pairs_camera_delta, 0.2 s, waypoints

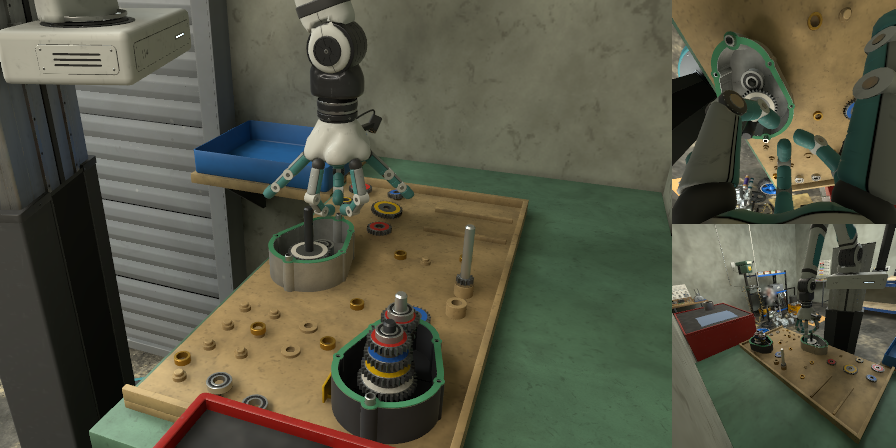R 3 -22 960, 0 90 43, -3 43 -90, 24, tips 0 -21 132, 113 -37 129, 12 15 132, -12 17 132, -113 -36 129. Base. Camera 527, 0 -90 -43

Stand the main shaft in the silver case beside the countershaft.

position x=+10 y=-8 z=-8 grip=+20 thumb thumb_x=+0 thumb_y=-10 thumb_z=+0 index index_x=+0 index_y=+0 index_z=+0 middle middle_x=+6 middle_y=+9 middle_z=+0 ring ring_x=-6 ring_y=+9 ring_z=+0 little little_x=+0 little_y=+0 little_z=+0 | base forward=+0 left=+0 turn_left=+0.0
